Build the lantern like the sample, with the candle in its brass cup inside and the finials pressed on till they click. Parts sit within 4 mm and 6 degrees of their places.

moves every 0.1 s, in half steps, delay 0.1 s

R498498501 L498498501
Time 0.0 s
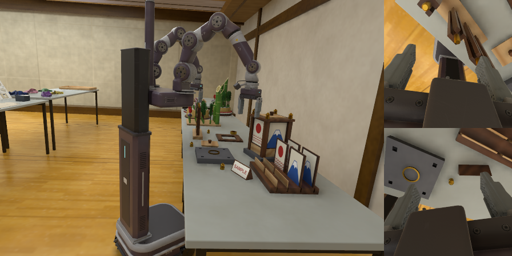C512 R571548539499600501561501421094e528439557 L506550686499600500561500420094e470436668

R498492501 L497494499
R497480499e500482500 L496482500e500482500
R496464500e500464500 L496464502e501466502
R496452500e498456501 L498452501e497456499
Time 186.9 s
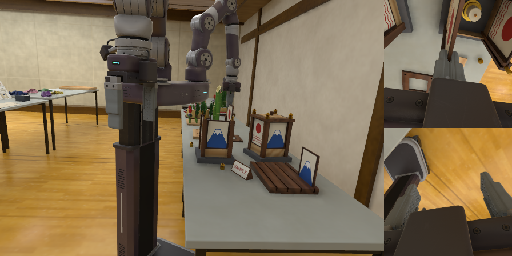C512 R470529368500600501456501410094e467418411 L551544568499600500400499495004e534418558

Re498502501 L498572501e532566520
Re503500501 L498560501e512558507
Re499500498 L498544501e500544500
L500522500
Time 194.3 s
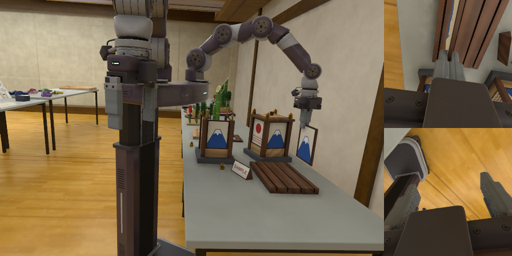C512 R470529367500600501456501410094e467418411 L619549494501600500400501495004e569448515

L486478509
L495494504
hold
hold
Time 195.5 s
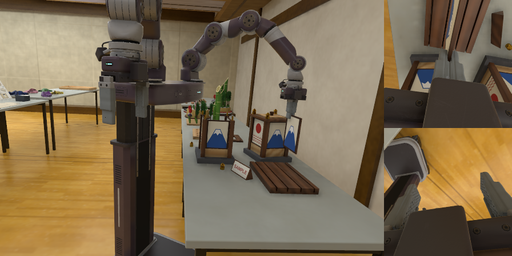C512 R462529381500600501456501410094e459418426 L608544509500600500400500495004e557442530

B447534500
B445535499
B446535499
B447535500
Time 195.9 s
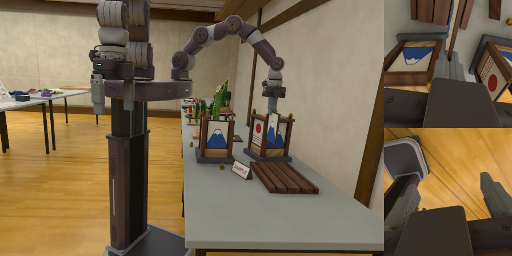C512 R448529405500600501456501410094e445418449 L594544532500600500400500495004e544442553

B449533500
B453530500
B459526500
B466522499
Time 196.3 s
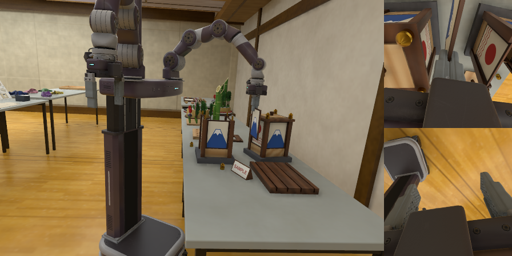C512 R434529428500600501456501410094e431418472 L580544556500600500400500495004e530443576

B474517499
B483511500
B492505500
hold
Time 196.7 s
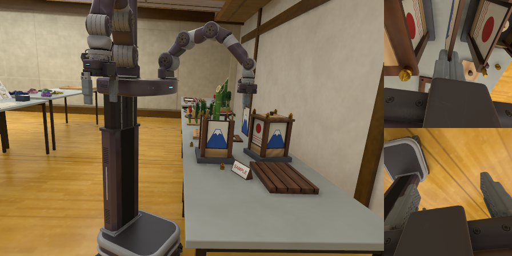C512 R426529440500600501456501410094e423418484 L573543567500600500400500495004e523443588

hold
hold
hold
hold
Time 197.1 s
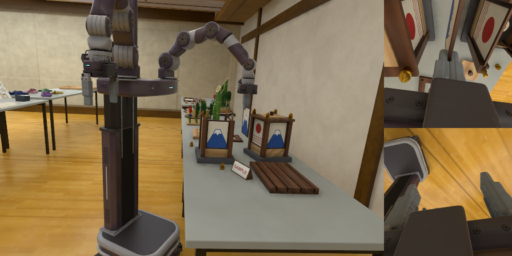C512 R426529440500600501456501410094e423418484 L573544567500600500400500495004e523443588

hold
hold
hold
hold
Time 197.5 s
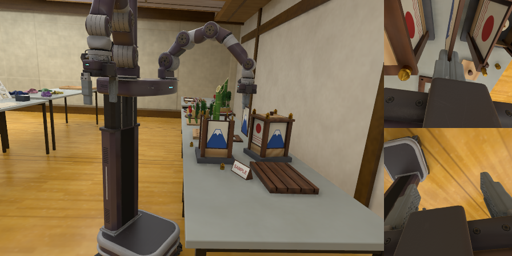C512 R426529440500600501456501410094e423418484 L572544568500600500400500495004e522443589

L492480497500494500500
L483458492500486500500
L473438490500478500500
L466422489498472501500
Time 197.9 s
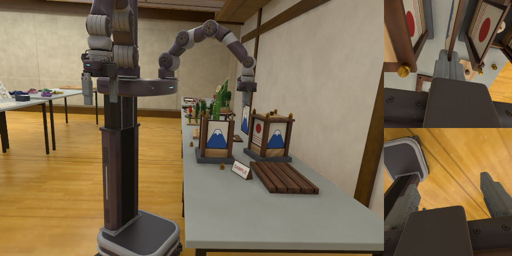C512 R426529440500600501456501410094e423418484 L571540566500600500400500490004e520440588

L457408489498466501500
L450404493501460502500
L433422498499448503500
L418446505499436503500
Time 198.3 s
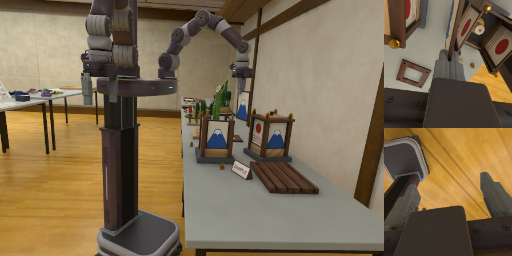C512 R426529440500600501456501410094e423418484 L562521564501600500406501465004e509427590

L412468515499430503500
L410482520499428503500
L413490526499428503500
L414492529499428503500
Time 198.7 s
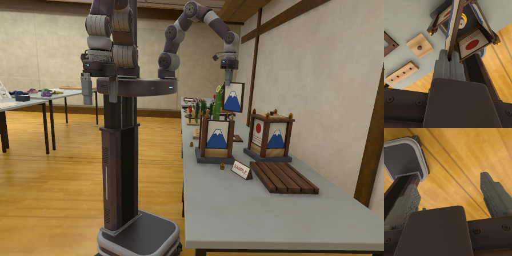C512 R426529440500600501456501410094e423418484 L544513566501600500435501424004e494417595

L415496531499428503500
L417500535499430503500
L430504531499442503500e456482525
Re500498496 L448506525501454502500e472482515
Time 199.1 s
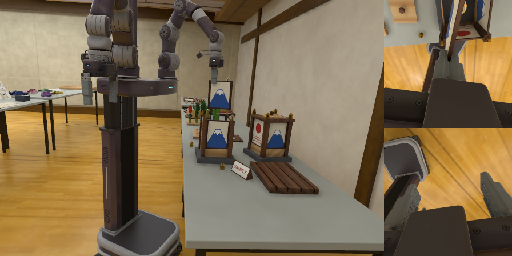C512 R426529440500600501456501410094e423418484 L526512572501600500484500401004e480411602

L472506515501474502500
hold
L499500503
hold
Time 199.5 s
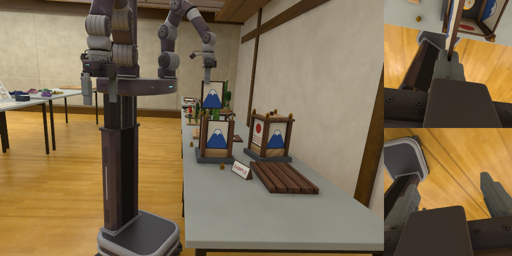C512 R426529440500600501456501410094e423418484 L519513575500600500505500400004e476409604

L502498504
L514498507
L527500510
L525508510
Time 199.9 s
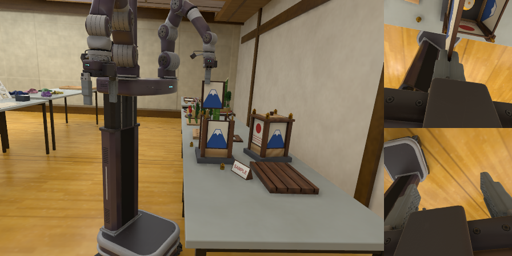C512 R426529440500600501456501410094e423418484 L520513575500600500505500400004e477409604

L517516508
hold
hold
hold
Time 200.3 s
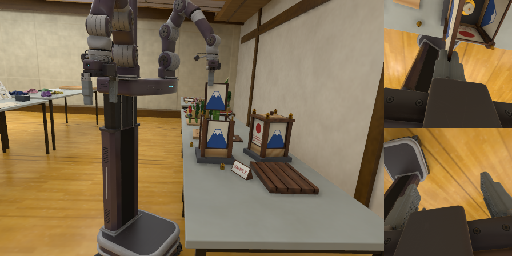C512 R426529440500600501456501410094e423418484 L524516576500600500505500400004e481410603

hold
L499500503
L501502502
L501506502
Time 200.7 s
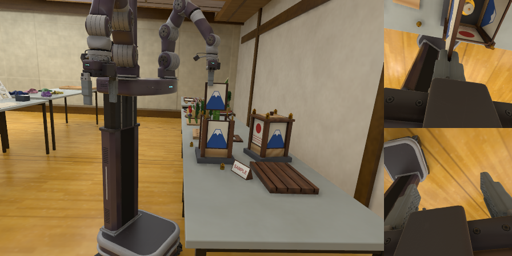C512 R426529440500600501456501410094e423418484 L524515576500600500505500400004e481410603

L499508503
L499508503
L499508503
L499510503
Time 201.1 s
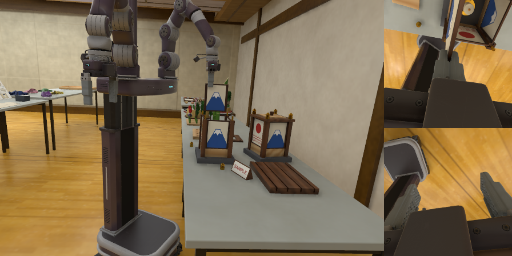C512 R426529440500600501456501410094e423418484 L524517576500600500505500400004e482411602

L499510503
L500508504
L500508504
L499508503
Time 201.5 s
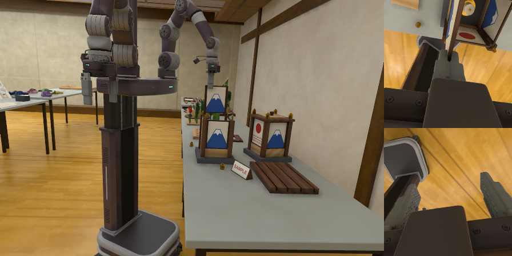C512 R426529440500600501456501410094e423418484 L524520576500600500505500400004e483411601

L499508503
L499510503
L501510502
L501506502
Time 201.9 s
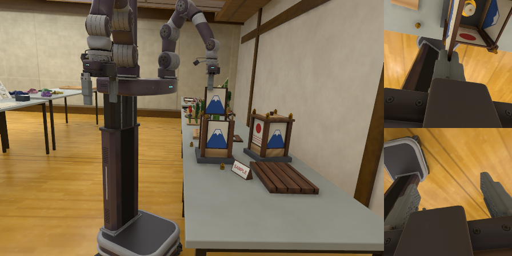C512 R426529440500600501456501410094e423418484 L524522576500600500505500400004e484412600

L499506503
L497508504
L499506503
hold
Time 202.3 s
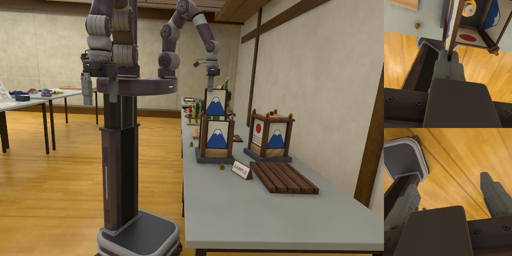C512 R426529440500600501456501410094e423418484 L524524576500600500505500400004e486413600

hold
hold
L500524504
L500552504
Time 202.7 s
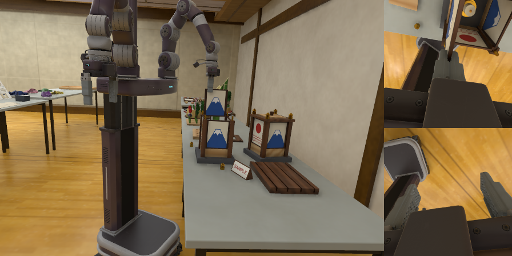C512 R426529440500600501456501410094e423418484 L524525576500600500505500400004e486413599

L501566502
L501572502
L499576503
L499576503
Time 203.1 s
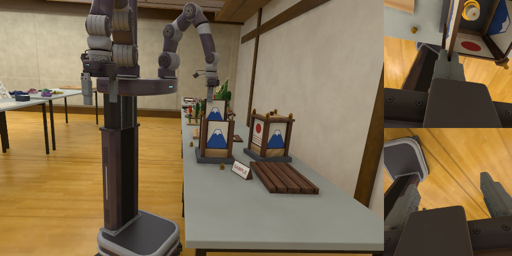C512 R426529440500600501456501410094e423418484 L524540576499600501505501400004e495420594

L499574503
L500572504
L500560504
L499542503
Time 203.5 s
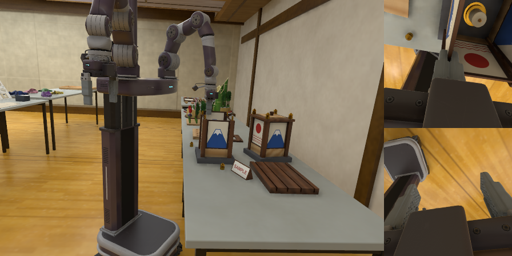C512 R426529440500600501456501410094e423418484 L524556576500600500505500400004e505431588

L499522503
hold
hold
hold
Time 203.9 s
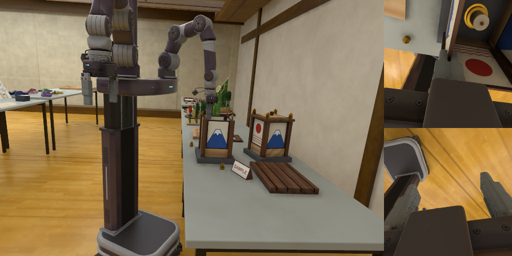C512 R426529440500600501456501410094e423418484 L524561576500600500505500400004e508436586

hold
L499498503500500500516
hold
hold
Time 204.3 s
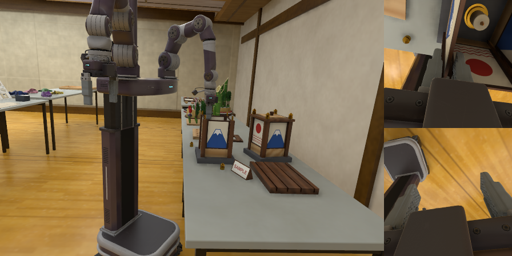C512 R426529440500600501456501410094e423418484 L524561577500600500505500400020e508436586

L499500503
hold
hold
hold
L499474503
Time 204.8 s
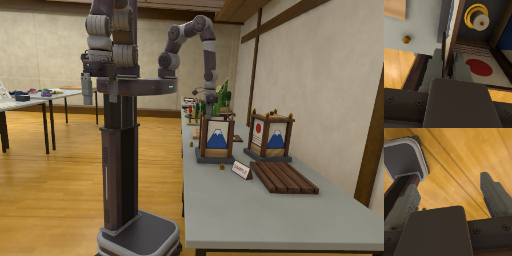C512 R426529440500600501456501410094e423418484 L524561577500600500505500400020e508436586

L501448506500500500505
L509440524
L521448545500500500508
L535482565
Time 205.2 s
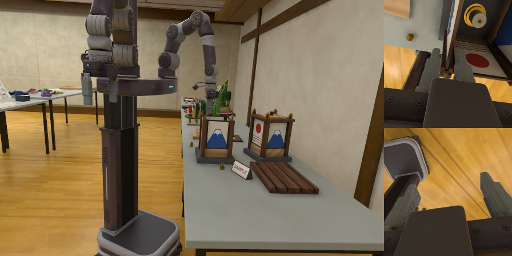C512 R426529440500600501456501410094e423418484 L525552578500600500505500400025e504429590

L544522579500500500508
L545544582
L545552581502502499508
L542554580
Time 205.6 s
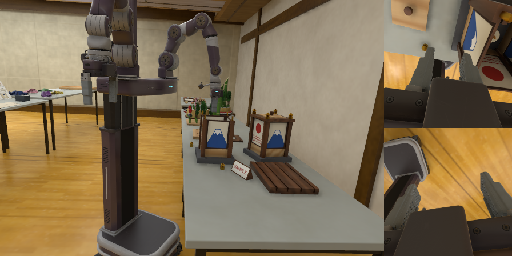C512 R426529440500600501456501410094e423418484 L533554593500600499505499400041e511431600

L541556578502500499507
L541556578
L540556581502500499506
L540558581
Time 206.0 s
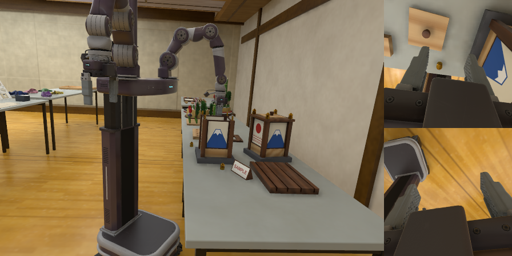C512 R426529440500600501456501410094e423418484 L543566610499600499504499400056e522442611

L541558578
L541556578501502497500
L538556577
L539556579
